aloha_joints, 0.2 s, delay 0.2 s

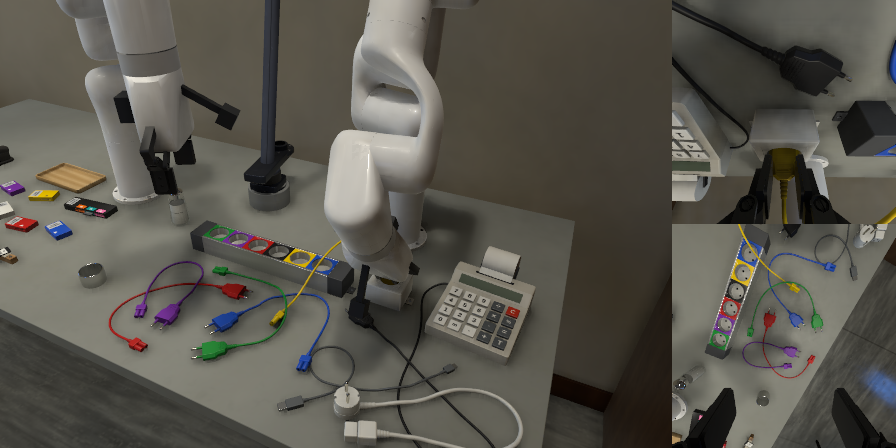R joints 45 2 3 107 2 69 -59, 389 37 1057, 0 4 -100, 96 28 1, 89. L joints 25 -2 -24 148 -7 69 -4, 276 349 857, -58 10 -81, -16 -99 -1, 23. Camera 945 458 1390, -80 -24 -55, -29 96 0
[0.434, -0.042, -0.427, 2.590, -0.115, 1.211, -0.066, 0.25, 0.778, 0.027, 0.052, 1.875, 0.027, 1.208, -1.030, 1.00]

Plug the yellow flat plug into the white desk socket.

[0.433, -0.010, -0.427, 2.603, -0.106, 1.163, -0.073, 0.00, 0.778, 0.028, 0.052, 1.875, 0.026, 1.208, -1.030, 1.00]
